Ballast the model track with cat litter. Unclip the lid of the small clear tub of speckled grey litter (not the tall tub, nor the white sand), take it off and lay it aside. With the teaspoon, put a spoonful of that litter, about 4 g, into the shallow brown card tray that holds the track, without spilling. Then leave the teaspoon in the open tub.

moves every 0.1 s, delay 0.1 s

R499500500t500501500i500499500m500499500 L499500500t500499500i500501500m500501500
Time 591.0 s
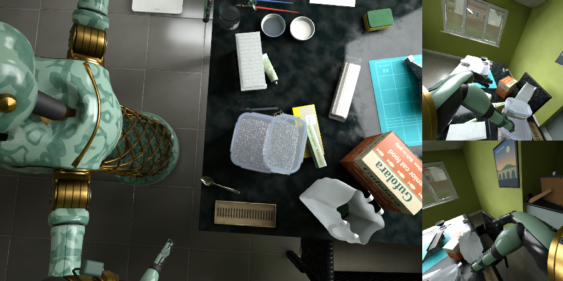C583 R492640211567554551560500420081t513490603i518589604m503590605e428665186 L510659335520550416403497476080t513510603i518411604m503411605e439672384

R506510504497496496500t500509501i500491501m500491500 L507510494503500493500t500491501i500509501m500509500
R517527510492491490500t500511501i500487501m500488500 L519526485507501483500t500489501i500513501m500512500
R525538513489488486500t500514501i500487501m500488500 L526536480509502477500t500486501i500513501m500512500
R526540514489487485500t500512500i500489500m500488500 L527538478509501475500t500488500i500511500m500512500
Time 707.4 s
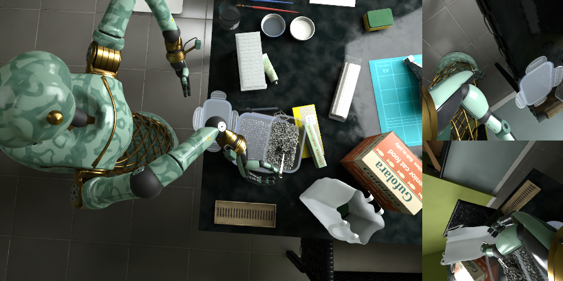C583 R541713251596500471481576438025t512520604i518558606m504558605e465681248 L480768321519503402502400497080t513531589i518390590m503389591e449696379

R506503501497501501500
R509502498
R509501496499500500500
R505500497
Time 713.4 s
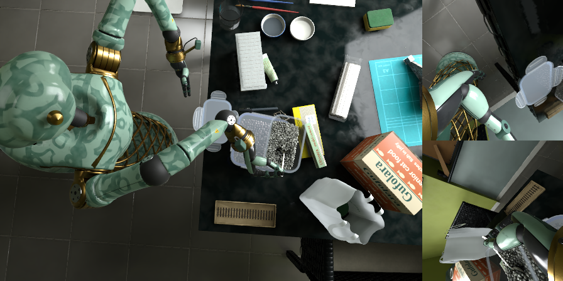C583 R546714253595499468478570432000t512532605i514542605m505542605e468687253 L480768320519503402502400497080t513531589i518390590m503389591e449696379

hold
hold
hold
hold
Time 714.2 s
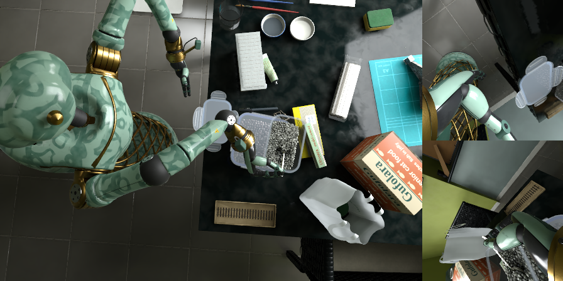C583 R546714253595499468478570432000t512532605i515542605m504542605e468687253 L480768321519503402502400497080t513531589i518390590m503389591e449696379

Rm501495497
hold
hold
hold
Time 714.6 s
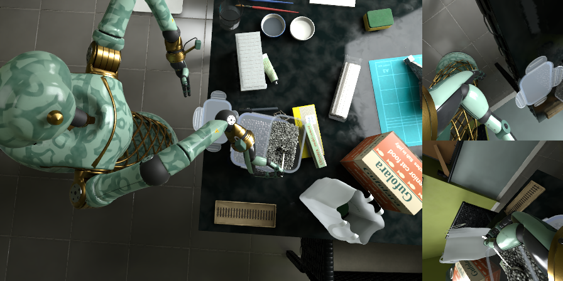C583 R546714253595499468478570432000t512533605i516542605m504542605e468687253 L480768321519503402502400497080t513531589i518390590m503389591e449696379

hold
hold
hold
hold
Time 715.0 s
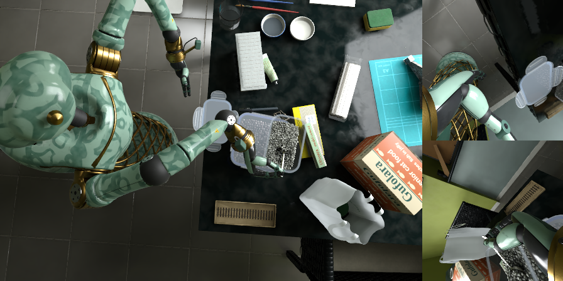C583 R546714253595499468478570432000t512533605i516542605m504542605e468687253 L480768321519503402502400497080t513531589i518390590m503389591e449696379

hold
hold
hold
hold
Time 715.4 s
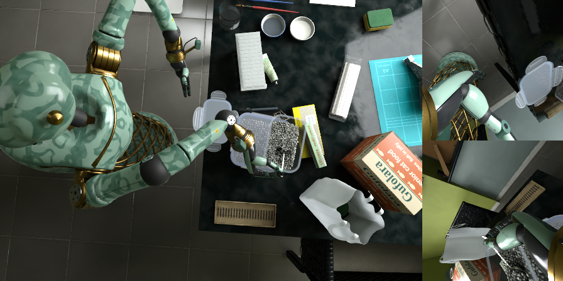C583 R546714253595499468478570432000t512533605i516542605m504542605e468687253 L480768321519503402502400497080t513531589i518390590m503389591e449696379

hold
hold
hold
hold
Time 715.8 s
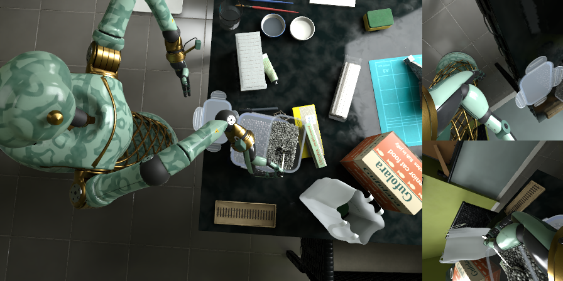C583 R546714253595499468478570432000t512533605i516542605m504542605e468687253 L480768321519503402502400497080t513531589i518390590m503389591e449696379

hold
hold
hold
hold
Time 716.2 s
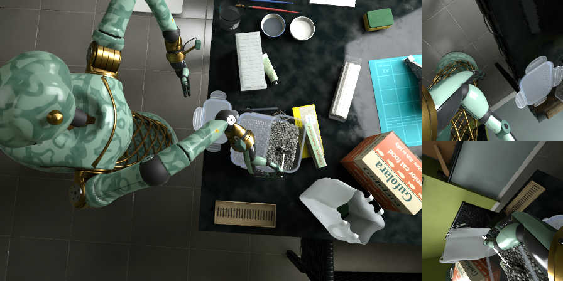C583 R546714253595499468478570432000t512533605i516542605m504542605e468687253 L480768321519503402502400497080t513531589i518390590m503389591e449696379

hold
hold
hold
hold
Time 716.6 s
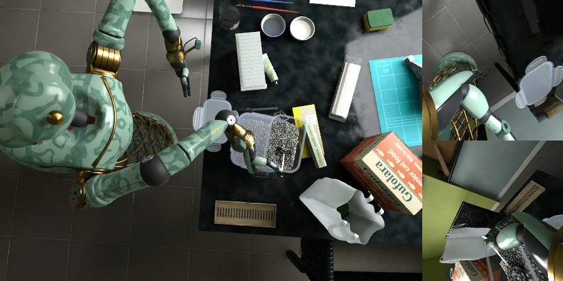C583 R546714253595499468478570432000t512533605i516542605m504542605e468687253 L480768321519503402502400497080t513531589i518390590m503389591e449696379

hold
hold
hold
hold
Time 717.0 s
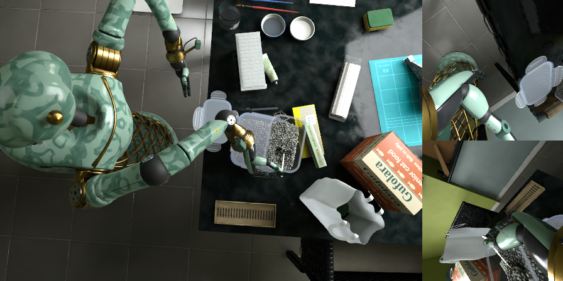C583 R546714253595499468478570432000t512533605i516542605m504542605e468687253 L480768321519503402502400497080t513531589i518390590m503389591e449696379

hold
hold
hold
hold
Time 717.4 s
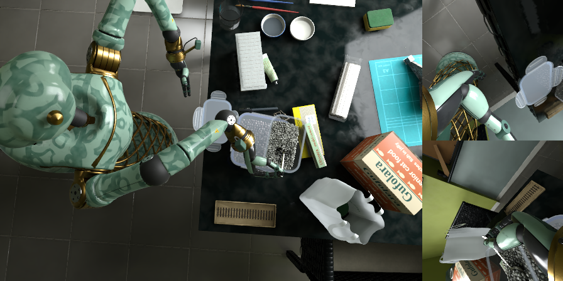C583 R546714253595499468478570432000t512533605i516542605m504542605e468687253 L480768321519503402502400497080t513531589i518390590m503389591e449696379

hold
hold
hold
hold
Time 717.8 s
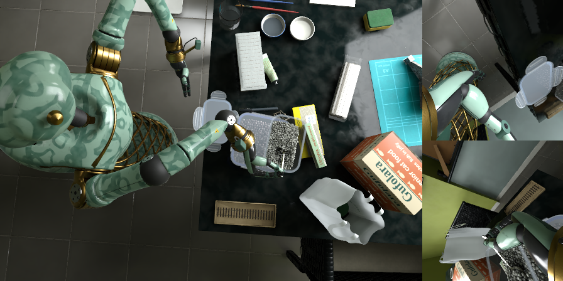C583 R546714253595499468478570432000t512533605i516542605m504542605e468687253 L480768321519503402502400497080t513531589i518390590m503389591e449696379

Rt502520492m500494497
hold
hold
hold
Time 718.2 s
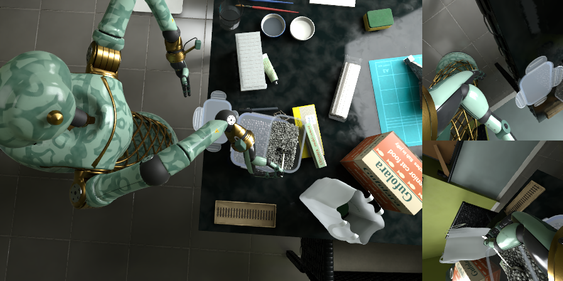C583 R546714253595499468478570432000t512533605i516542605m504542605e468687253 L480768321519503402502400497080t513531589i518390590m503389591e449696379

hold
hold
hold
hold
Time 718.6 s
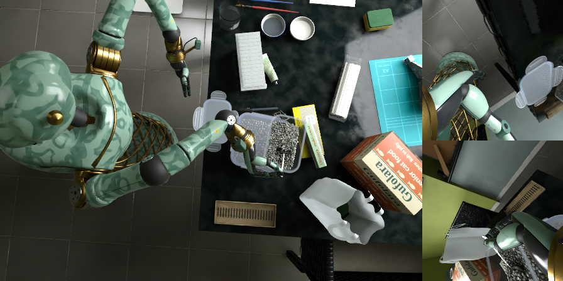C583 R546714253595499468478570432000t512533605i516542605m503543605e468687253 L480768321519503402502400497080t513531589i518390590m503389591e449696379

hold
hold
hold
hold
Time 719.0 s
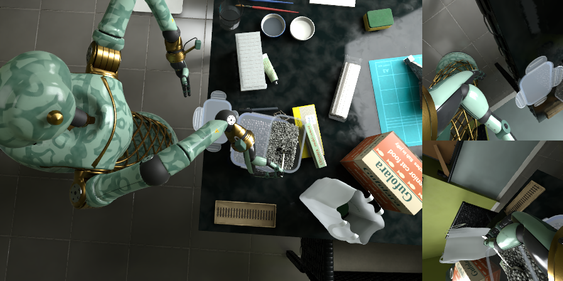C583 R546714253595499468478570432000t512533605i516542605m503543605e468687253 L480768321519503402502400497080t513531589i518390590m503389591e449696379

hold
hold
hold
hold
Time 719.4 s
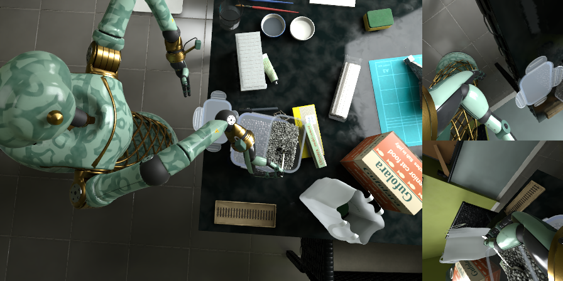C583 R546714253595499468478570432000t512533605i516542605m503543605e468687253 L480768321519503402502400497080t513531589i518390590m503389591e449696379

hold
hold
hold
hold
